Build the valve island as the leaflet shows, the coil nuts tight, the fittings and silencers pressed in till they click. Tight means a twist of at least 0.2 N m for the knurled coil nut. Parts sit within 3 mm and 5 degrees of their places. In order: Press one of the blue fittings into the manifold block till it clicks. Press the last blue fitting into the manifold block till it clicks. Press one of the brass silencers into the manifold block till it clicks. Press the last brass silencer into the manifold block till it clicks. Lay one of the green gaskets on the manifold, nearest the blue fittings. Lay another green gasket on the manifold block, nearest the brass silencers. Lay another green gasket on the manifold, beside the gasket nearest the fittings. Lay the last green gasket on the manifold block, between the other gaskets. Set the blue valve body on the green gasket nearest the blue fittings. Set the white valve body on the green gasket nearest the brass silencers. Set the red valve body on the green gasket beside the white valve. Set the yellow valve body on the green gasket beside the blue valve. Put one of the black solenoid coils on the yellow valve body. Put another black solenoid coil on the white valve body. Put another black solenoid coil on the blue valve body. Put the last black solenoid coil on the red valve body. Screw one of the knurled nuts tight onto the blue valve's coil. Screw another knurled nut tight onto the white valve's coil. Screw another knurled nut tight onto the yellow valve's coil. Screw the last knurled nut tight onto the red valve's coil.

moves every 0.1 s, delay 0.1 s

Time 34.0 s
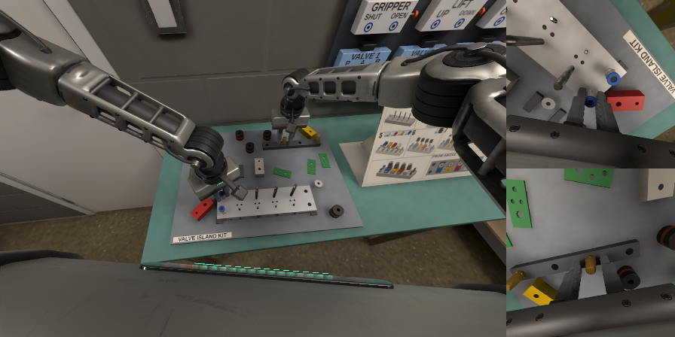C557 R528617356500600500400500491031e569533305 L477615300500600500419500442016e416521308 E504557

R500500500500500500469 L500507500
L500510500500500500500
L500512500
L500512500500500500500
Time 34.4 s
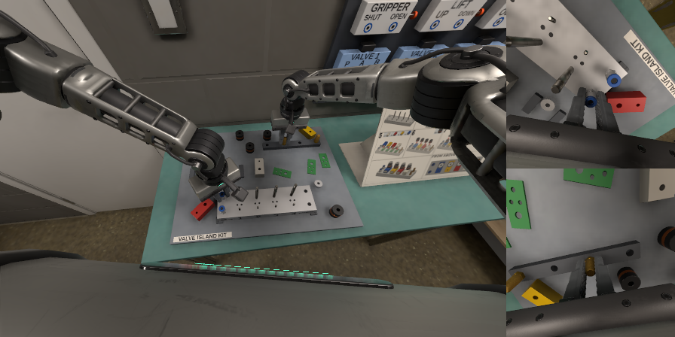C557 R528618356500600500400500491014e569534305 L477616300500600500418500442016e417522309 E504557

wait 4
R500501501
hold
hold
L500503500
L500498500
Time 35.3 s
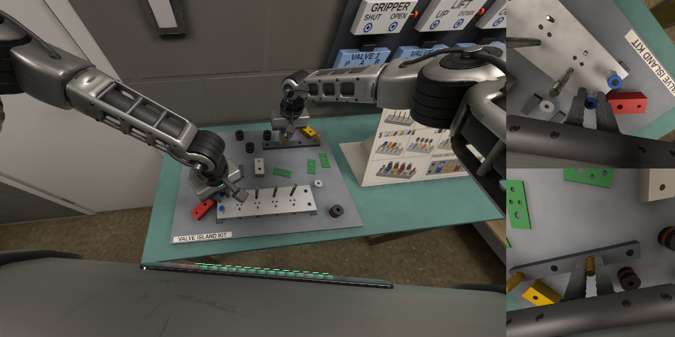C557 R528618356500600500400500491014e569534305 L477616300500600500418500442017e417522309 E504557

L500497500
R500501500
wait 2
R500495500 L500497500500500500510
R500488500 L500496500500500500509
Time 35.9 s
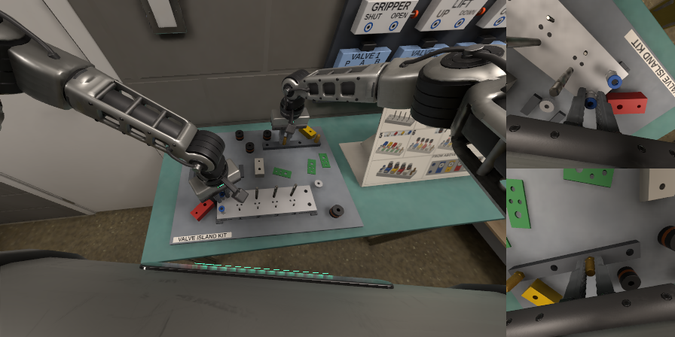C557 R528617356500600500400500491014e570533305 L477616300500600500418500442026e417522308 E504557

R500478500 L500495500
R501474497500501500500 L500494500
R503480489500504500500 L500485500
R505491477500507500500 L500476499
